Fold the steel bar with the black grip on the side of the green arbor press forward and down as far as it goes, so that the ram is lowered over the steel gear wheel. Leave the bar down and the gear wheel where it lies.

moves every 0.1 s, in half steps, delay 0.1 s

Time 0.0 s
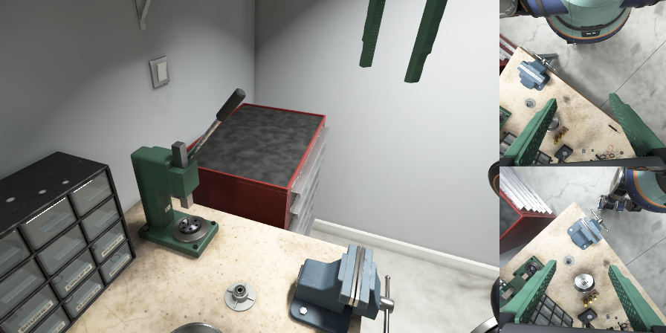C532 R554527360500600500537500407080e608501329 L588527289499600499537500407080e638501249

hold
R488500510499504503500
R469500527500510507500
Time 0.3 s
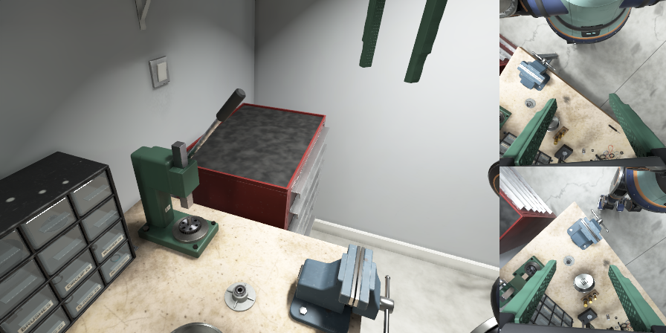C532 R554527360500600500537500407080e608501329 L588527289499600499537500407080e638501249

R446502546500518512500
R425504562501524516500
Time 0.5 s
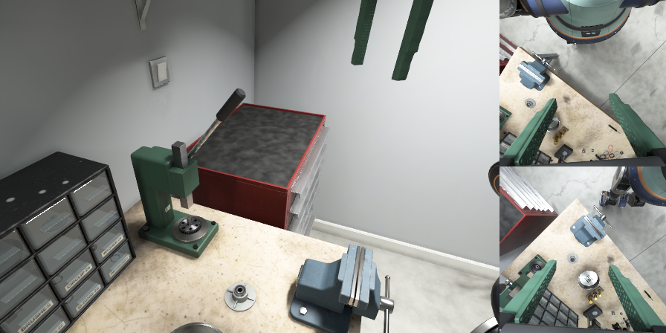C532 R549527364497600500532501405080e606501331 L588527289499600500537500407080e638501249

R415506571500528519500e449504554
R413506572500528519500e451508557
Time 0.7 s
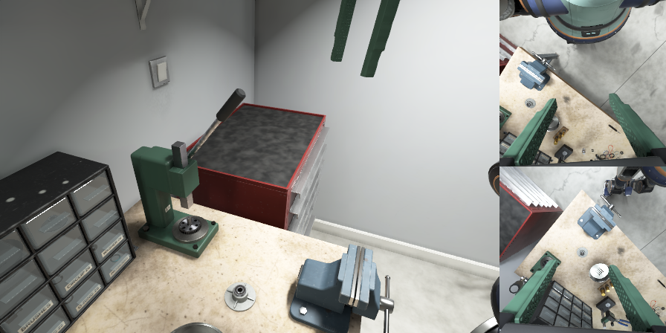C532 R541527371490600500523503403080e601502335 L588527289499600500537500407080e638501249

R415510571501530521500e452512552
R416514570501532521500
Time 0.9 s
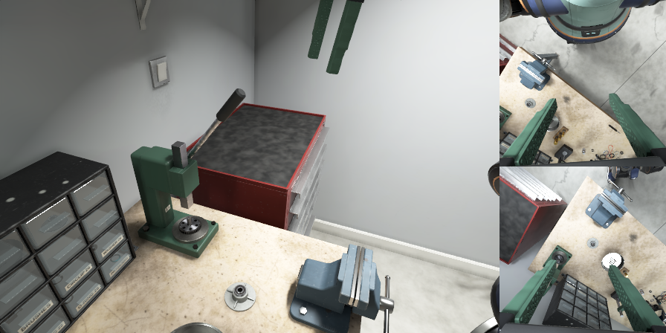C532 R531528379484599502512504401080e595502342 L588527289499600499537500407080e638501249

R418518564501530521500
R419522563501530521500
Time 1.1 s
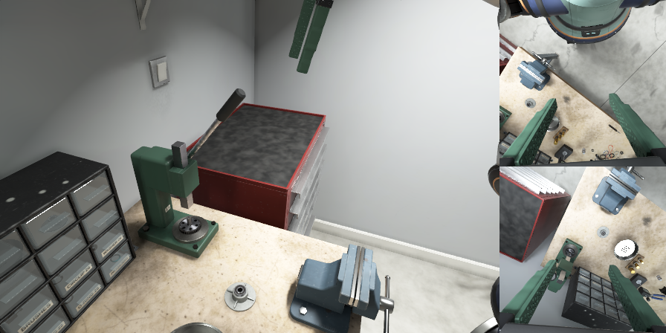C532 R522530386477597505499504400080e590504347 L588527289499600500537500407080e638502249

R427528556502530522500
R432536550501532523500
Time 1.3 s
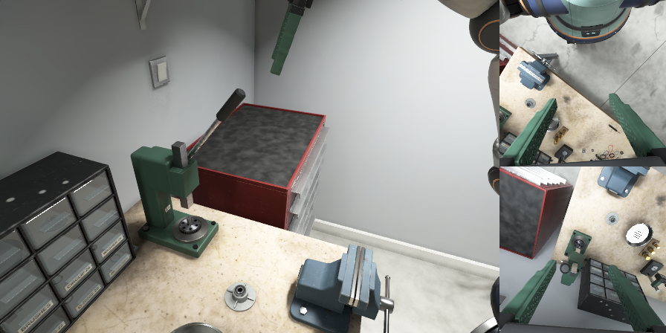C532 R514532393470595508487504401080e585507351 L588527289499600499537500407080e638502249

R441540542501530521500
R450544534502526518500e486510490
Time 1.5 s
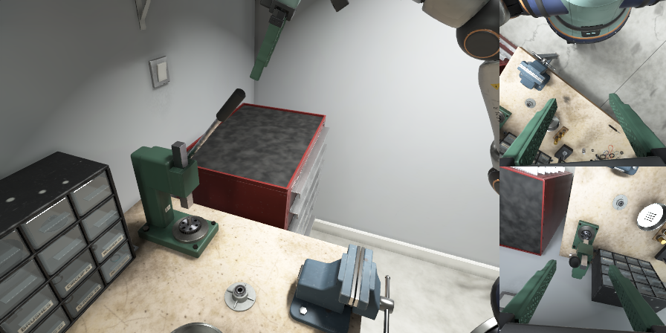C532 R507537398464592512475503403080e582509352 L588527289499600499537500407080e638502249

R463542524501522516500
R475532513500516512500
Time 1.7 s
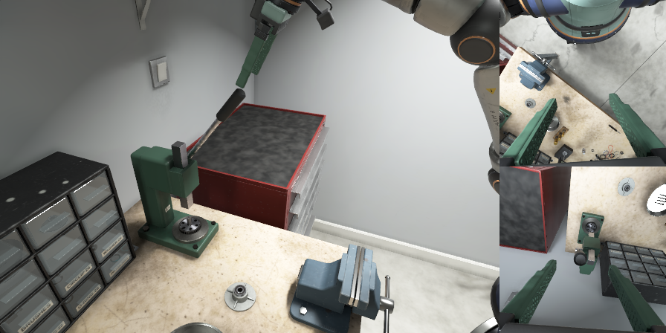C532 R501543402459590517464501407080e579511350 L588528289499600499537500407080e638501249

R487520506500510507500
R495508503
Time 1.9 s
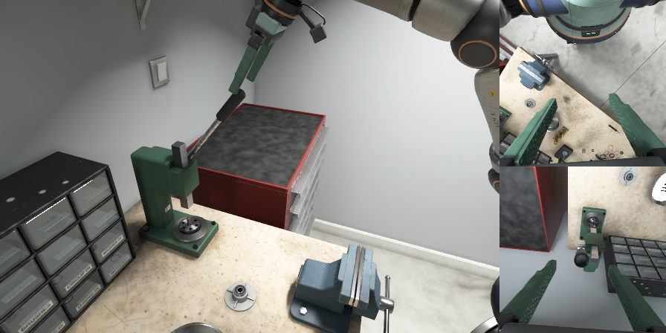C532 R499545403457589518461500408080e579511349 L588527289499600499537500407080e638501249

hold
hold
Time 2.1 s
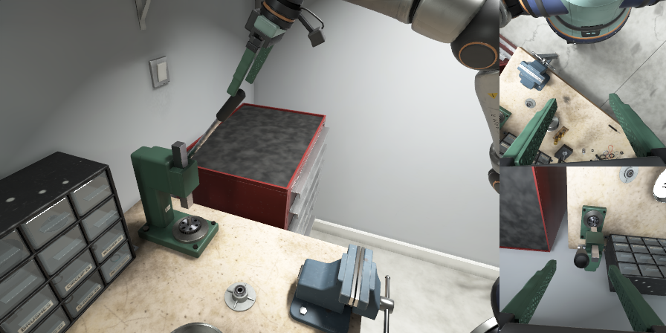C532 R499545403457588518460500408080e579512349 L588528289499600499537500407080e638501249

R498504501500500500489
R487526506
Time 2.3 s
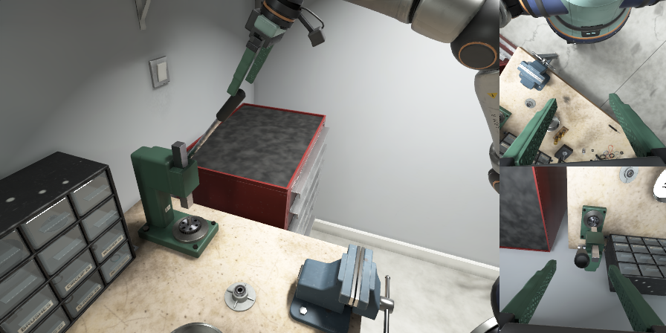C532 R499545403457588518460500408080e579512349 L588527289499600499537500407080e638501249

R475552513502500499482
R467568519
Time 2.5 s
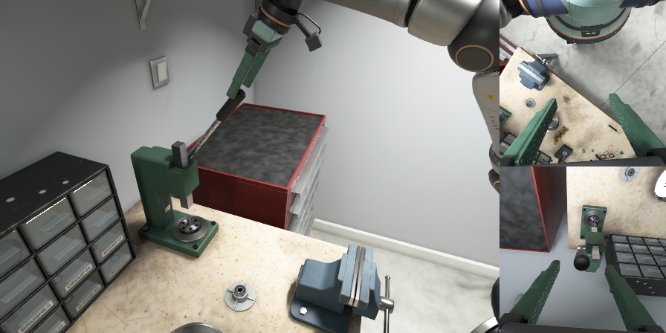C532 R497549404457588519460500408065e578512349 L588527289499600500537500407080e638501249

R464570518500500500486
R473552513
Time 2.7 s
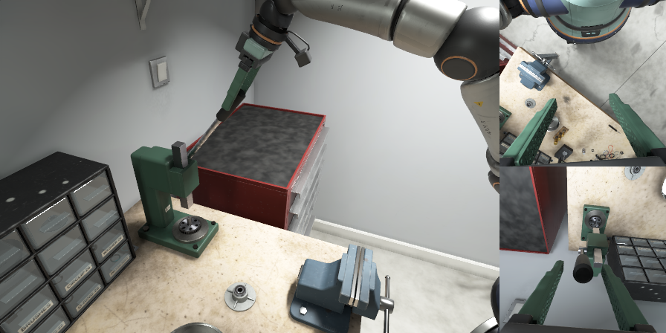C532 R493557406457588519460500408053e574515350 L588528289499600499537500407080e638501249

R484532508500498500460
R492516503500498500460
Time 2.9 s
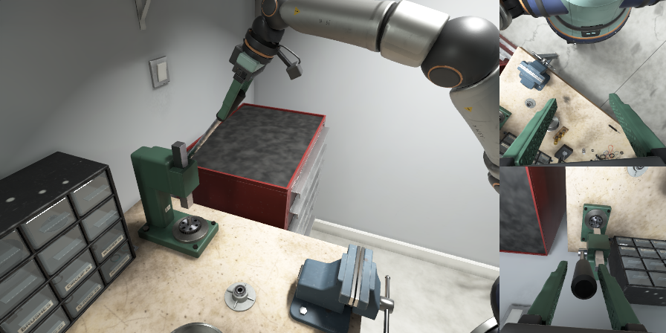C532 R491562407457588519460500408042e572518351 L588527289499600499537500407080e638501249

R496508500500500500462
hold
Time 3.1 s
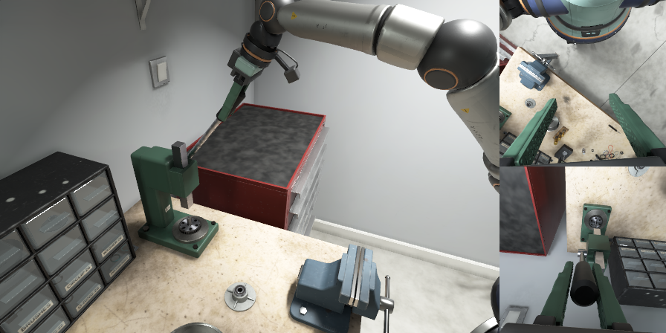C532 R490563407457588518461500408026e571519351 L588527289499600499537500407080e638501249

hold
hold
R508510497
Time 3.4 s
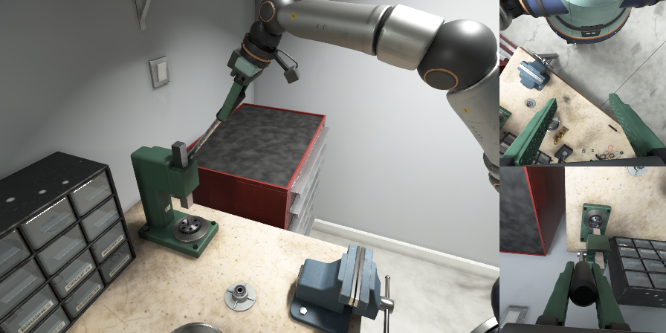C532 R490563407457588518461500408026e571519351 L588527289499600500537500407080e638501249

R519520493
R535538487e518484472
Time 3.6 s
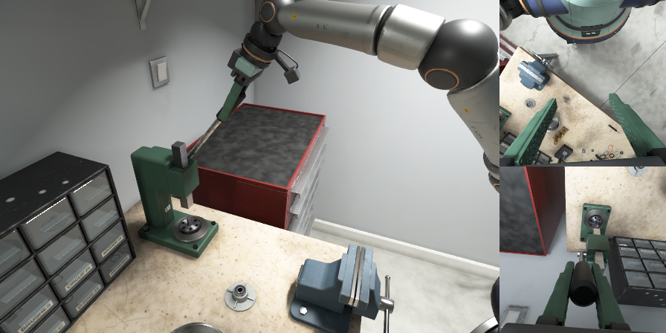C532 R490563407456588519461500408026e571518350 L588527289499600499537500407080e638501249

R546554483497502492500e521484470
R555572479
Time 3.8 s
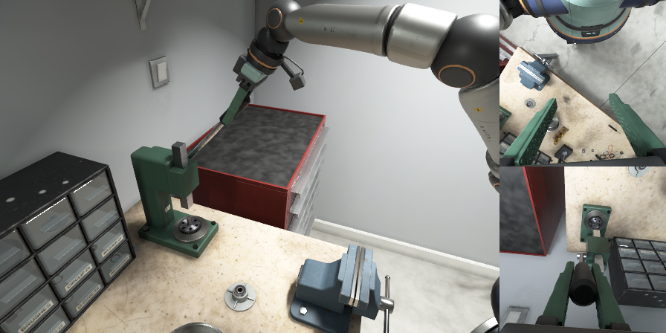C532 R493566406455587519461500408026e574516347 L588527289499600500537500407080e638502249

R555586479496500490500
R550594482496500490500
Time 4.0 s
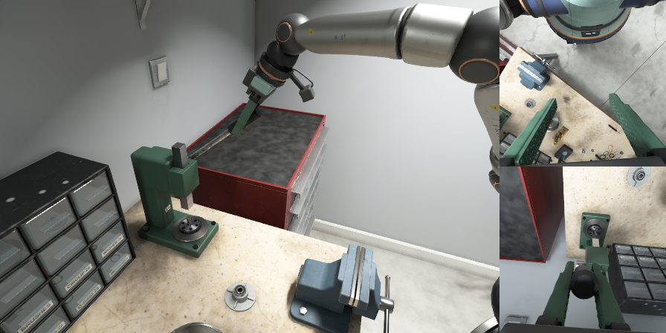C532 R499573403456588519460500408026e576514343 L589527289499600499537500407080e638502249

R544598487
R534602490497500492500e493506500
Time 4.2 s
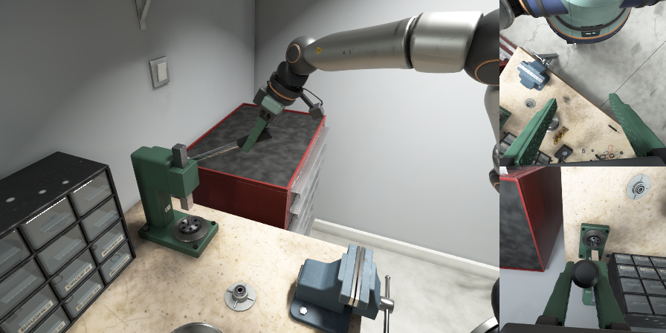C532 R504582401458589518461500408026e577514340 L589527289499600500537500407080e638502249

R526604496e485510514
R516604499498502494500e476518522
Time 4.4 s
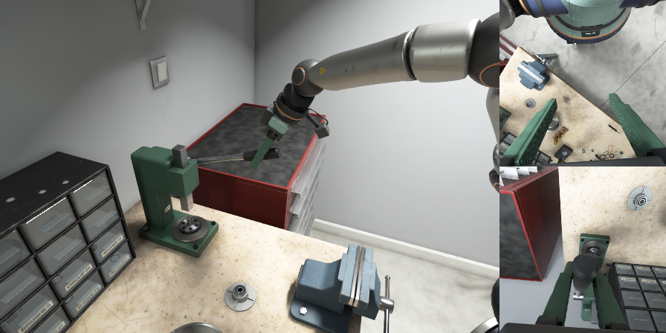C532 R508593399460590517461500408026e577514339 L589527289499600500537500407080e638501249

R508604505498502494500
R498604508498500494500
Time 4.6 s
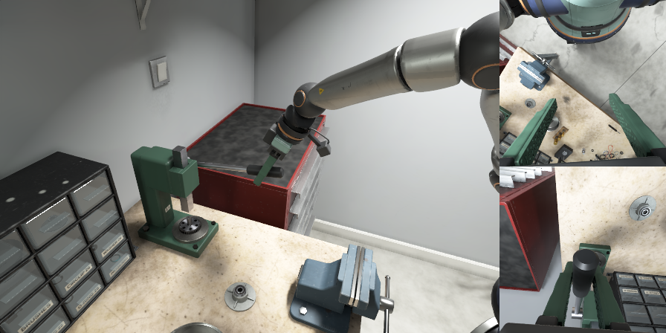C532 R510604398461591517461500408026e575516342 L589527289499600500537500407080e638502249

R491602513498500494500
R485590514
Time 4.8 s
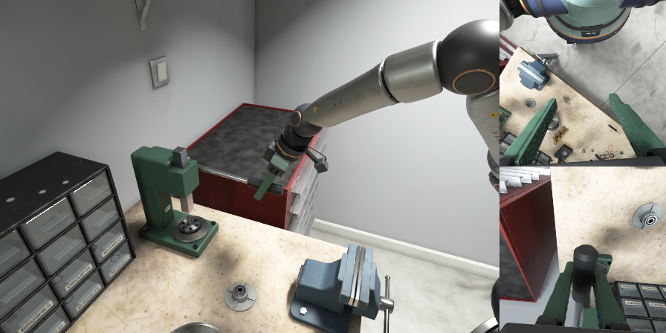C532 R510615398463591516461500408026e571519345 L588527289499600500537500407080e638502249

R482572516498500497500
R484554515
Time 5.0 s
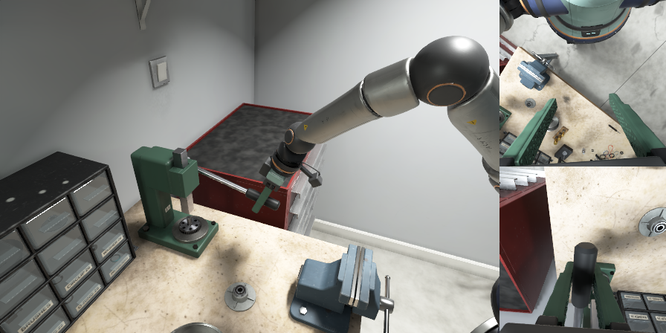C532 R508625399464592516461500408026e566524349 L588527289499600500537500407080e638502249

R486542516e479530523
R488530515501500497500e485524517
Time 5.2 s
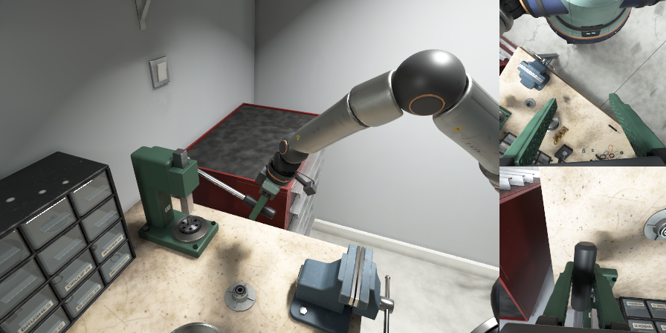C532 R507631399465592515461500408026e563529351 L588527289499600500537500407080e638502249

R491522513
hold
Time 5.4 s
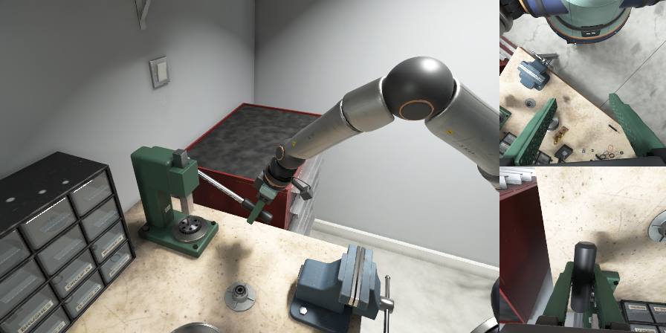C532 R505635400465593515461500408026e562531353 L588527289499600500537500407080e638501249

hold
hold
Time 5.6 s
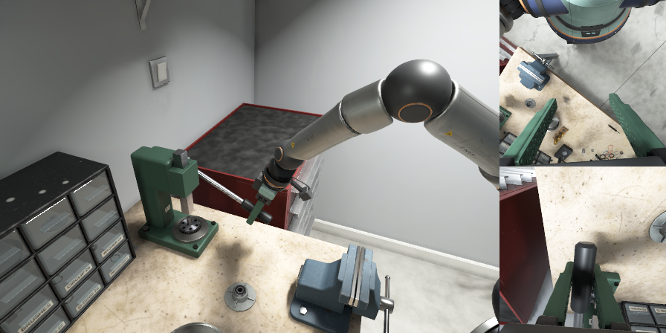C532 R505635400465593515461500408026e561532353 L589527289499600500537500407080e638502249

R496512512500500500512
hold
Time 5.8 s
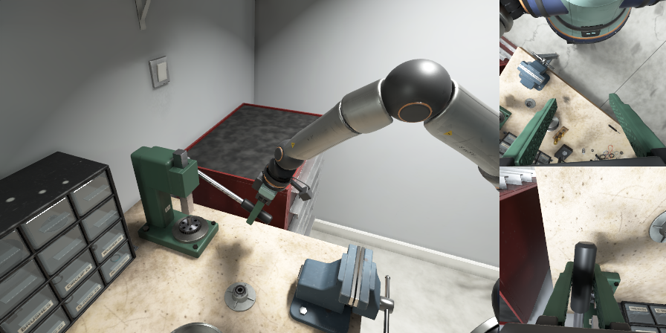C532 R505635400465593515461500408026e561531353 L589527289499600500537500407080e638502249

R495510508
hold
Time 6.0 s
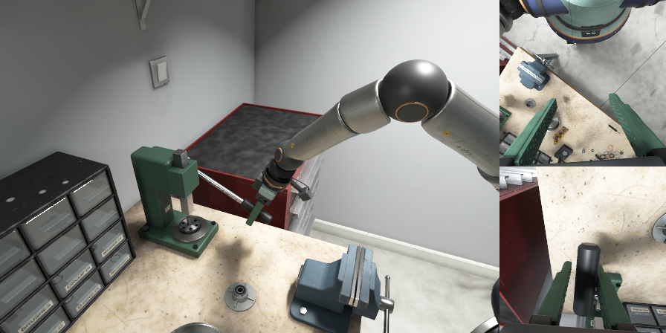C532 R505636402466593515460500408037e561532354 L588528289499600500537500407080e638502249

R504484495500500500540
R508468495500500500540
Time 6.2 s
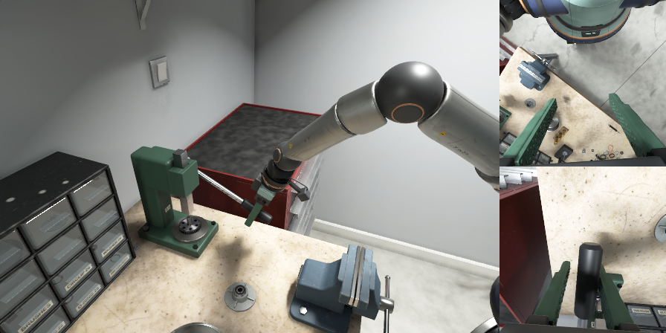C532 R505637402466593515461500408038e561532354 L588528289499600499537500407080e638502249

R515448493500500500533
R522424491
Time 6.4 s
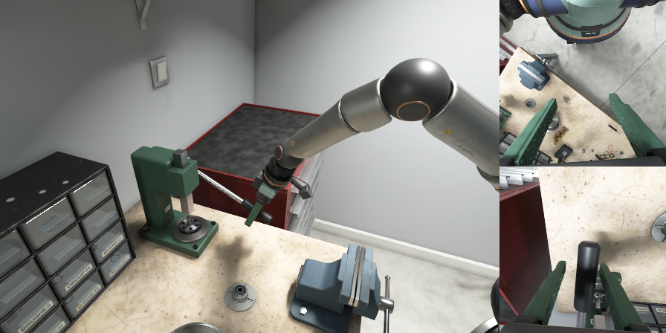C532 R506633401466593515461500408055e562530353 L588527289499600499537500407080e638502249

R526410488
R523408488
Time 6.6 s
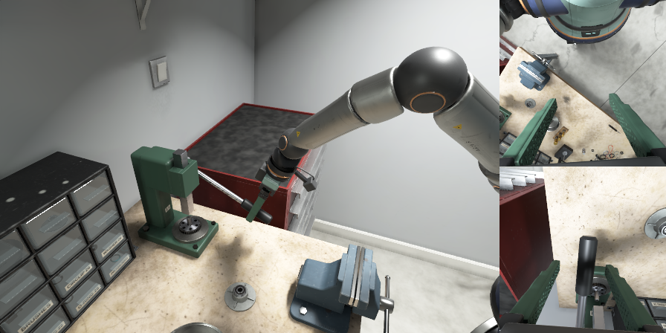C532 R508626400465593515461500408073e566525349 L588528289499600499537500407080e638502249

R518420491
R513438494e528474477
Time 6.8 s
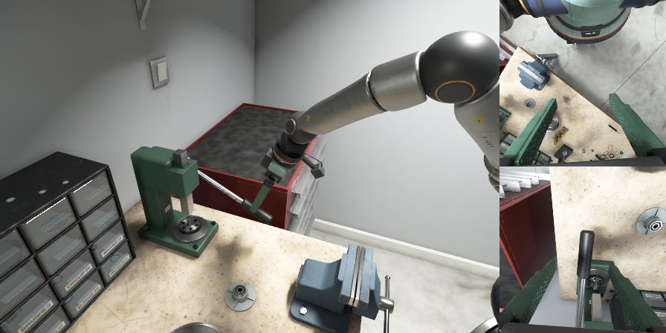C532 R511615399465593515461500408079e570520345 L588527289499600499537500407080e638502249

R508460497e519482488
Re508494495
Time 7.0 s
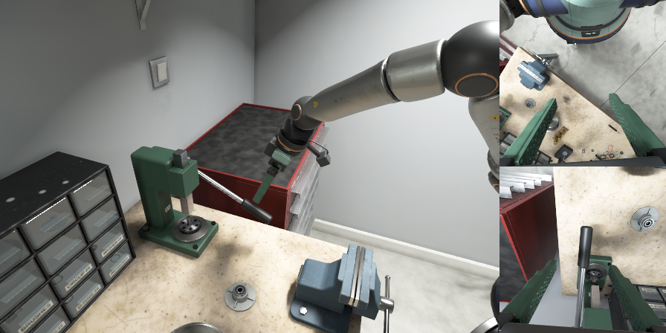C532 R512608398465593515461500408079e573518342 L588527289499600499537500407080e638502249

R500498500
hold
